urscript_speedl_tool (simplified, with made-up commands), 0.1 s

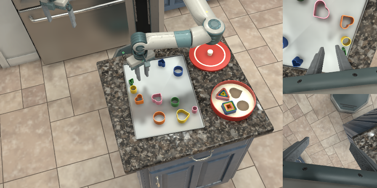R -479 1246 1242, 0 100 0, 94 0 -33, 128. L -74 1394 990, 0 100 0, -86 0 -51, 35. Base. Camera 1481, -5 84 53, 100 6 0

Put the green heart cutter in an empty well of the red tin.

right: speedl(in_tool([0.000, 0.000, 0.000, 0.00, 0.00, 0.00]), a=5)
right: rq_move(0)
left: speedl(in_tool([-0.103, 0.095, 0.077, 0.01, 0.00, -0.10]), a=5)
left: rq_move(185)
set_base([0.000, 0.000, 0.00])
